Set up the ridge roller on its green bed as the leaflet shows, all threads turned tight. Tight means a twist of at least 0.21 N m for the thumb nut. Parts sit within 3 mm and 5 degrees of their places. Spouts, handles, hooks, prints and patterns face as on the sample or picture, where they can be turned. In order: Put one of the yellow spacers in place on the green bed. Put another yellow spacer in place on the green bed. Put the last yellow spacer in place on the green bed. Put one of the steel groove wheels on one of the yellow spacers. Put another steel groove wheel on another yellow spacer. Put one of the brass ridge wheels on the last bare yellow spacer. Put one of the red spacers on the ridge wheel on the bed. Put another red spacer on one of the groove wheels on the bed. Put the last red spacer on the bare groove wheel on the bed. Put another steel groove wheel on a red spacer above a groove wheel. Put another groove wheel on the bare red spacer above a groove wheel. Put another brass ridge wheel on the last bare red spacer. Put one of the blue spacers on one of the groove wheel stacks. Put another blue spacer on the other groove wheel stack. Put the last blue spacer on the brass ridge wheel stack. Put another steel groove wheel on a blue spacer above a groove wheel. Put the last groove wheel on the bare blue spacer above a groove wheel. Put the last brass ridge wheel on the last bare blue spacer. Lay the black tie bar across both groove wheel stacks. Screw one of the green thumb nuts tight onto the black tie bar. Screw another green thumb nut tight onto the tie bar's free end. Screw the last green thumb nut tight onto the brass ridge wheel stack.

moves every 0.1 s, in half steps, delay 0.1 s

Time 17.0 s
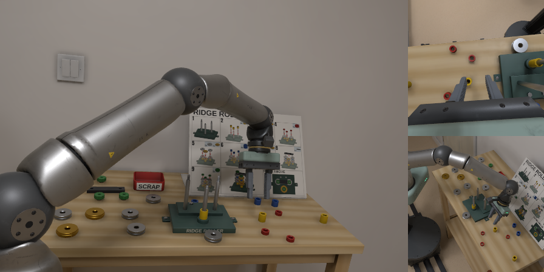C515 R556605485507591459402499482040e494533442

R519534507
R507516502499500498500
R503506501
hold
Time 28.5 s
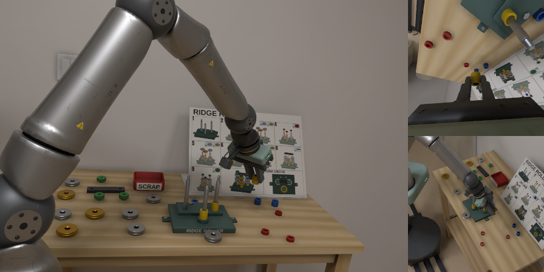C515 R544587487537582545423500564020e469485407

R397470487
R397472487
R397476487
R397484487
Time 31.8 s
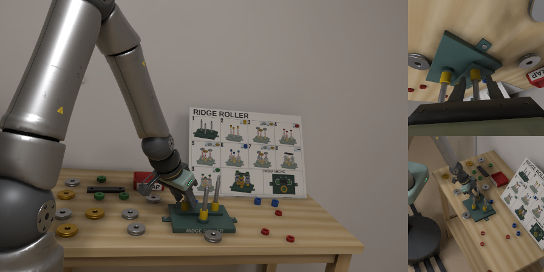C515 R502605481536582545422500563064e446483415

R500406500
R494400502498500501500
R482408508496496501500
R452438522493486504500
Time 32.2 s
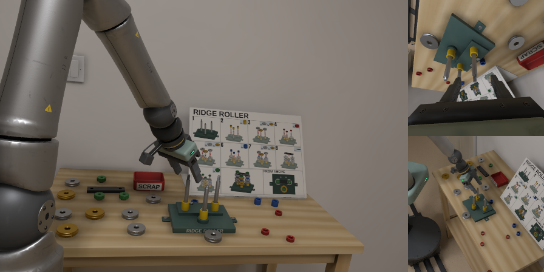C515 R500584482535582544421500562064e443477398

R426474530488480510500
R413504536485476511500
R409520537484474509500
R409526537486476509500
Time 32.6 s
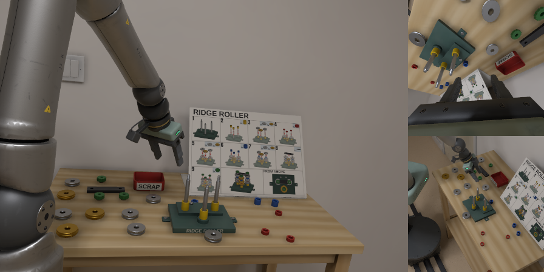C515 R482583489522589540412500547064e442477398

R407528536485476507500
R407526536483474507500
R408526535483474507500
R409526537483474505500
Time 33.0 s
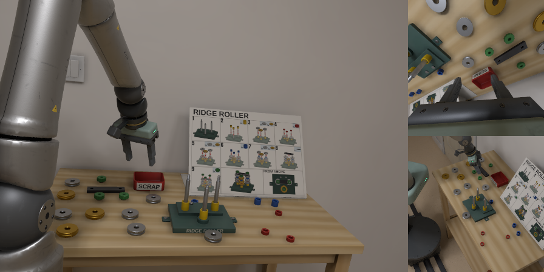C515 R461589497510594532404500529064e440479407

R409526537483476505500
R408528535485476505500
R408526535484476503500
R407526536482474502500
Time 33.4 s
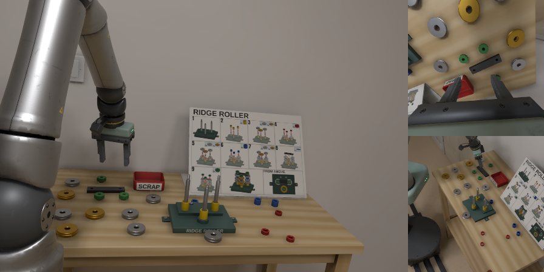C515 R440595505502598520401500510064e437485419

R409526537482474502500
R411526537484476501500
R410528535485476500500
R416534533485478499500
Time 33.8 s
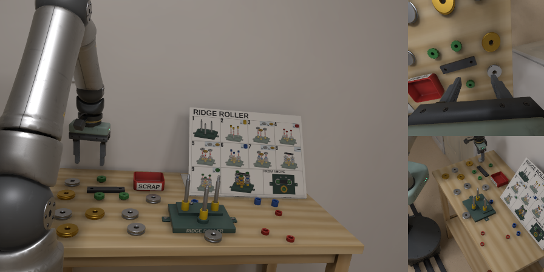C515 R420601513499600507400500491064e432494433

R428542529487480498500
R459544517494488500500
R489538504498496501500
R500522500
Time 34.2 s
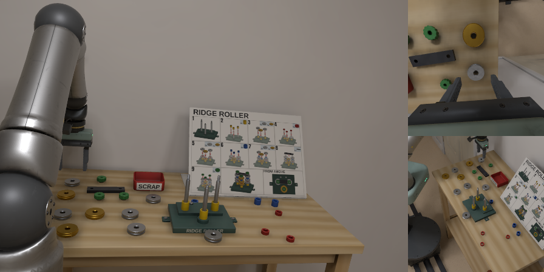C515 R410610516500600500402500481064e428502442

R500508500
hold
hold
R501514502
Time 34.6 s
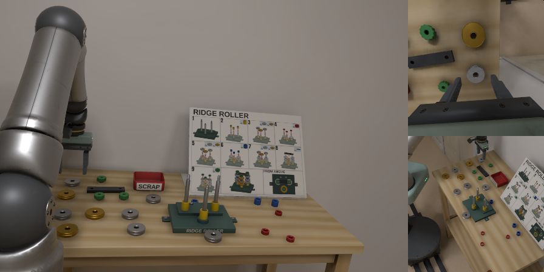C515 R410611516500600500402500481064e428502443

R500528500
R500536500
R500532500
R502524499
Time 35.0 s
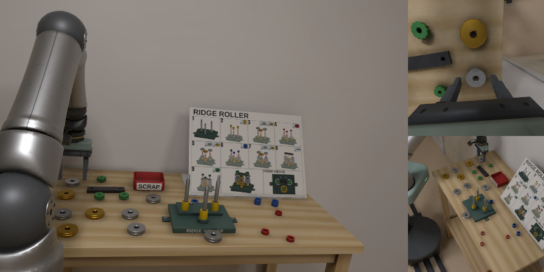C515 R410617517500600500402500481064e427505446

R502516499
R500508500
hold
hold
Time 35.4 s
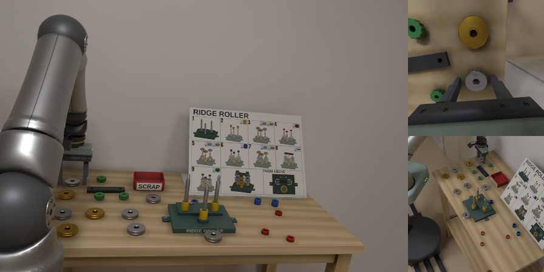C515 R410620516500600500402500481064e427506446

R500500500500500500470
hold
hold
hold
hold
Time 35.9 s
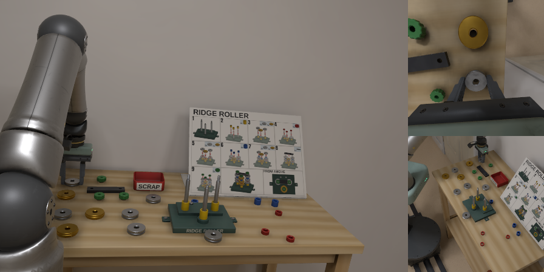C515 R410620516500600500402500481044e427506446

hold
R513478496
R530460488
R557454475
R580456466
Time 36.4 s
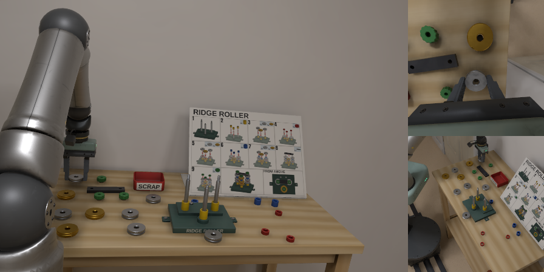C515 R417613514500600500402500481044e431501442

R593458462
R595462461
R593466462
R595466461
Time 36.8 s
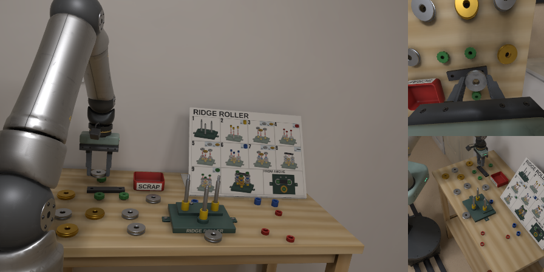C515 R438604505500600500402500481044e441493432

R595464461
R595464461
R593466462
R593466462
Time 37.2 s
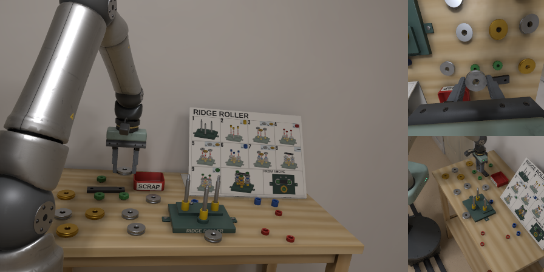C515 R459597497500600500402500481044e448487423

R595466461
R595464461
R595464463
R593466462
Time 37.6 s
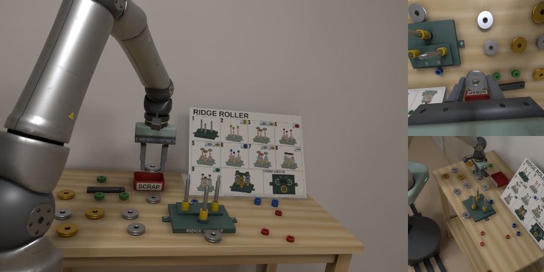C515 R480589489500600500402500481044e454484415

R593470462
R589476463
R567490472
R541504485
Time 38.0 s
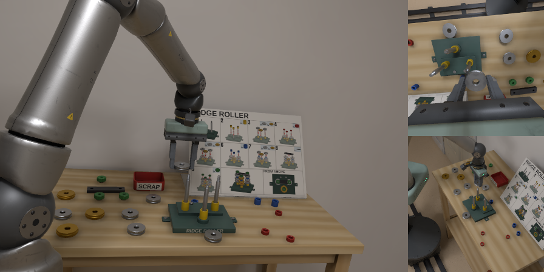C515 R499584481500600500402500481044e459484411

R519508494
hold
hold
hold
